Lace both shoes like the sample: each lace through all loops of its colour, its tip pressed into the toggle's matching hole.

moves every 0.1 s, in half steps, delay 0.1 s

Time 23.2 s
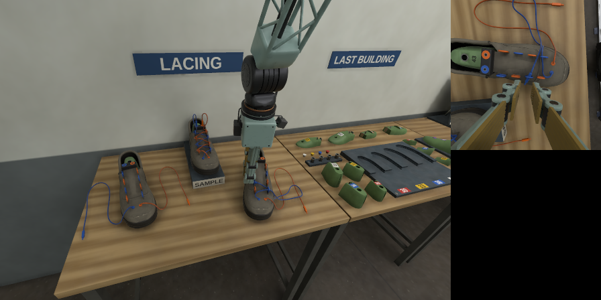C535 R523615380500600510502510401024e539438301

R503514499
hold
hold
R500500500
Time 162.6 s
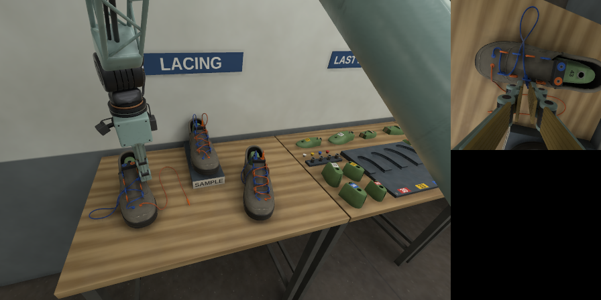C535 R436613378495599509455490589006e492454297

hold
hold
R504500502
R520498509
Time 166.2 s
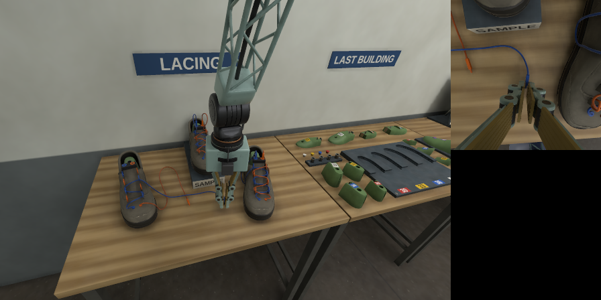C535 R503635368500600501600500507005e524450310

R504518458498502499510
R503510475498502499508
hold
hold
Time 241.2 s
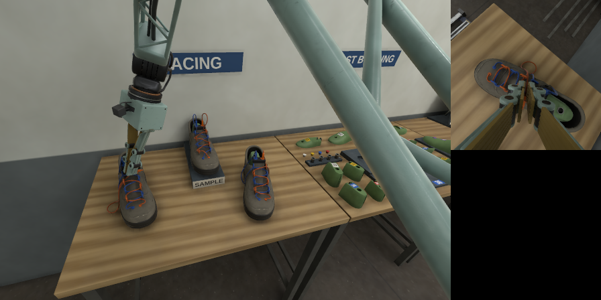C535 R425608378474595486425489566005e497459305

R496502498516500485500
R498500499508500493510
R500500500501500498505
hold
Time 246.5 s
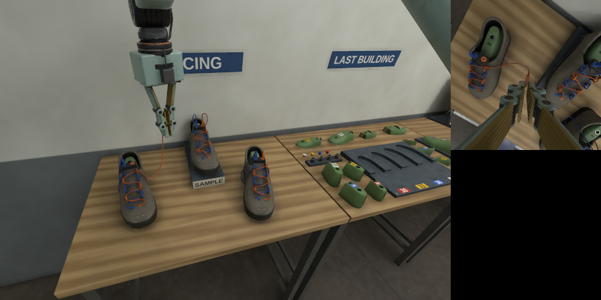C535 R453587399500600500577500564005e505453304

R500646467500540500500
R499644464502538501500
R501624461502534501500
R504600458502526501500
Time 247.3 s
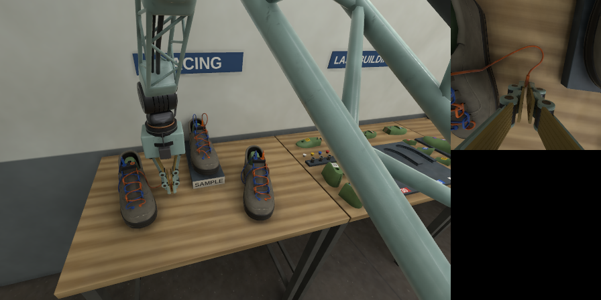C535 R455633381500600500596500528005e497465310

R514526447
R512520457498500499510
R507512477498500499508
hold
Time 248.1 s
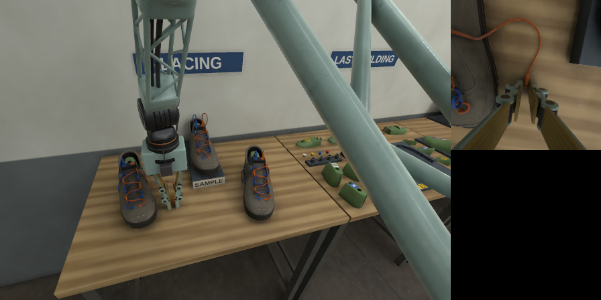C535 R458638371500600500596500527017e496462307

R492482531
R488492545
R488498545
R491498533
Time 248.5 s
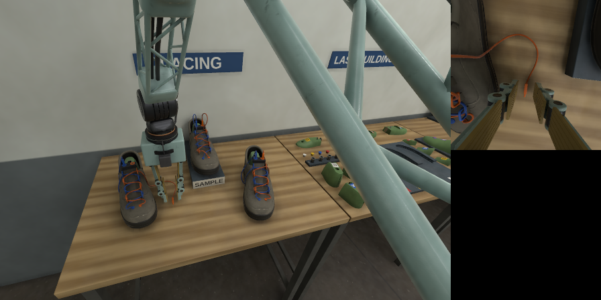C535 R456635378500600500596500527034e497463309

R496498518
hold
hold
hold
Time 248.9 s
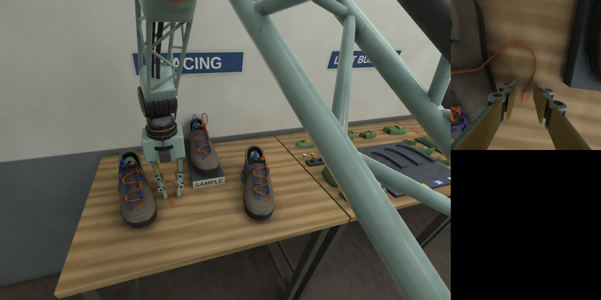C535 R455635381500600500596500527034e496466311

R501510494500500500492
R502518490500498500500
R502522492
R502516496
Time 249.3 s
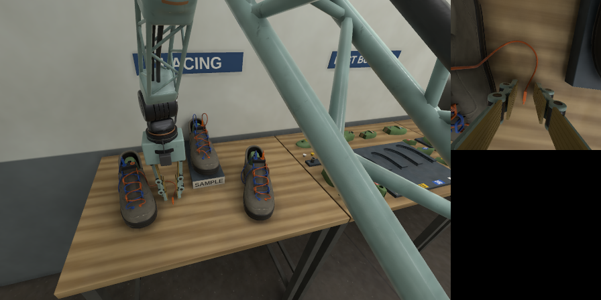C535 R455638380500600500596500528034e496466311

hold
R500506500
R500506500500500500490
R500506500500500500490
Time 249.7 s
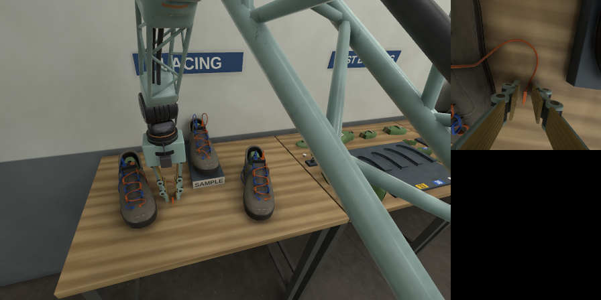C535 R455639380500600500596500528023e496467311

R500506500500500500490
R500504500500500500484
hold
hold
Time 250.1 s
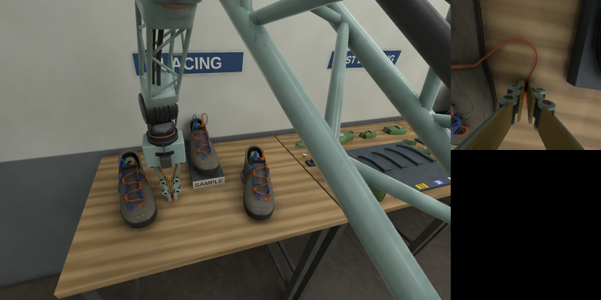C535 R455639380500600500596500528006e496467311

hold
R500500500
R497488501502500501500
R496474500504500502500
R491456500512500508500
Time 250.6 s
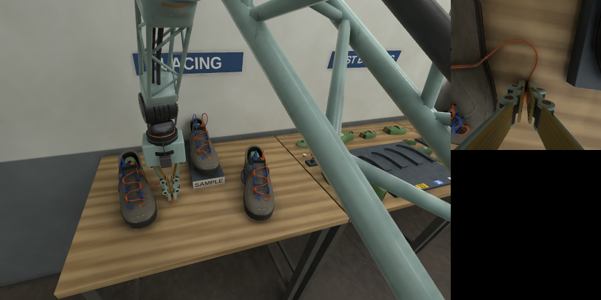C535 R455638380500600501596500528005e496467311

R488448501522500515500
R486440502530500521500
R486438502535500523500
R486438502540500523500
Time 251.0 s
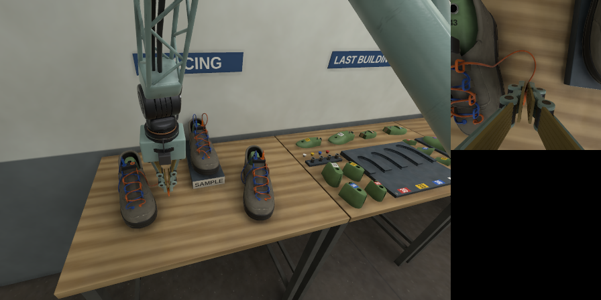C535 R452625380486597521595507529005e501451300

R486438502542500524500
R486440502544502523500
R488442503545502521500
R486444502547500518500
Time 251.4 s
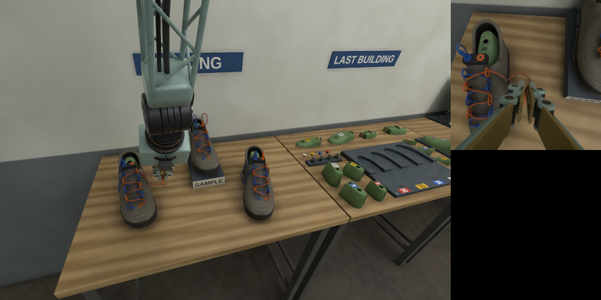C535 R449614381473584546594514531005e504442291

R482448505546500515500
R478452505546500515500
R473454505549500514500
R468458507551500513500
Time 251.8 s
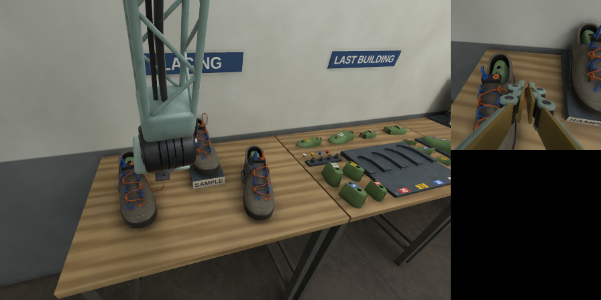C535 R446602381464561570592513536005e502440287

R458462509552500511500
R451468510554500512500
R443480508554500512500
R439490507552498511500
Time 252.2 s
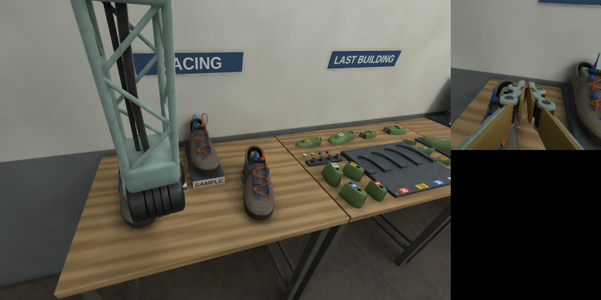C535 R437594382460531586591507540005e489450290

R443504504549500510500
R452518499540500510500
R466524497526498506500
R481524498
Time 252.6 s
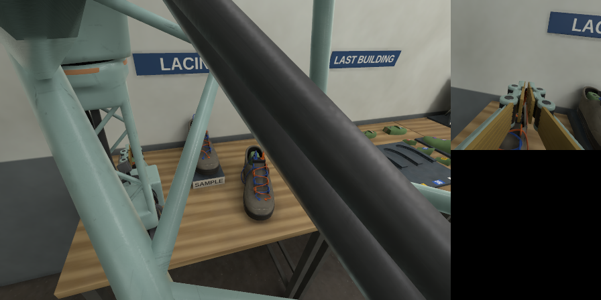C535 R426595382458502591591500542005e468476298

R494516499504498502500
hold
R499502502
hold
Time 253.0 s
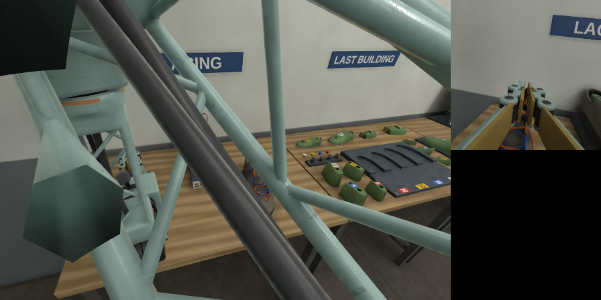C535 R425597382457500590590500543005e467480300

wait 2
R500502500
R501510498499500502500
R501518498496500503500
R500518500
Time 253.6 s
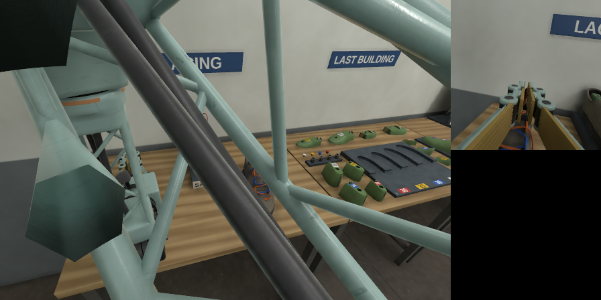C535 R425598382457500590590501543005e467480300

R500512500499500502500
R500510500
R500510500
R500514500
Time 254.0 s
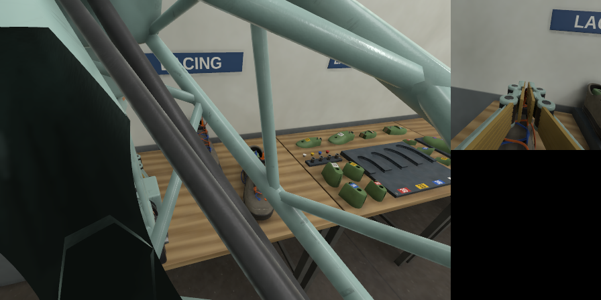C535 R425601382457500590590503543005e466483301

R500518500
R500522500
R500520500
R500516500
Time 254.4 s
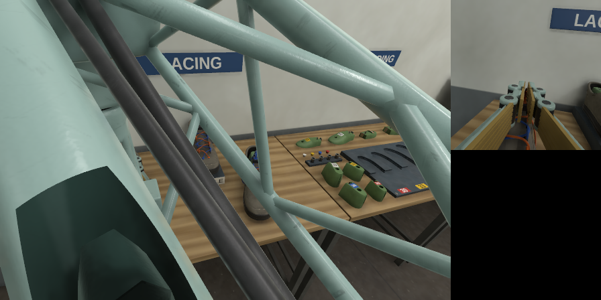C535 R425603382458499591590503542005e465486302

hold
hold
R500510500
R500506500
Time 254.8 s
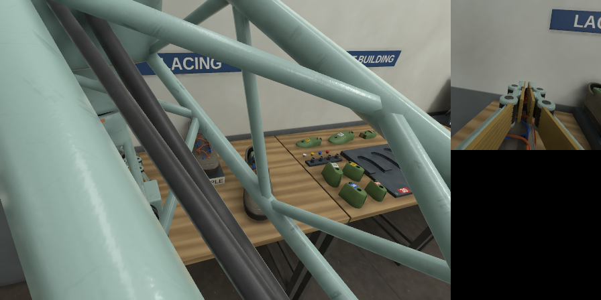C535 R425603382457498590590503543005e464487302

R500502500
R500498500
hold
hold
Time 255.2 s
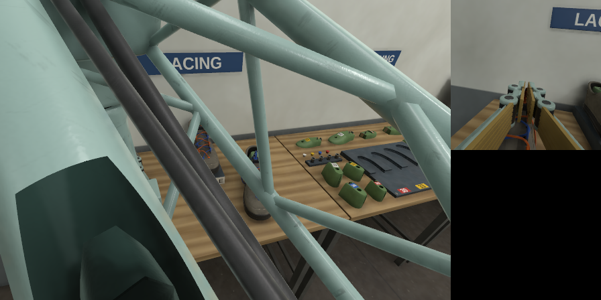C535 R425603382457501590590503543005e465485302

hold
R501500498500500500510
R501500498500500500506
hold
hold
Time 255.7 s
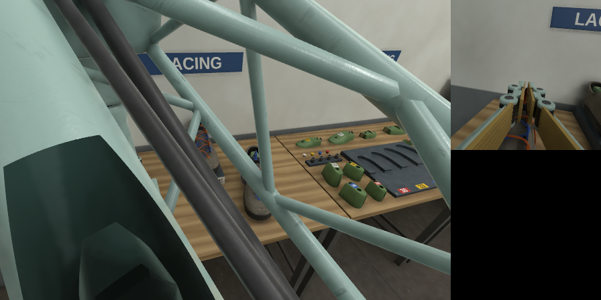C535 R425603382457501590590503543007e465485302

R501500498
R505498489
R510496478
R513494473
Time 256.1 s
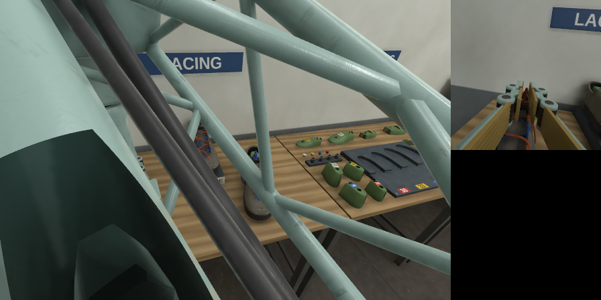C535 R426603381457501590590502543012e465484301

R513492473502500501540
R515480469502500501540
R515464463500500500540
R520444452500500500540
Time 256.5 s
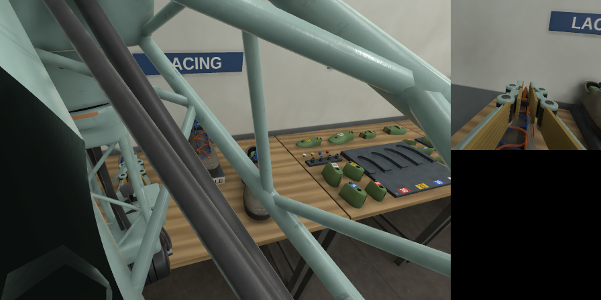C535 R429601375457501590590502543017e465482299

R526434441500500500540
R527430438502502501540
R527432442502502501531
R521446455
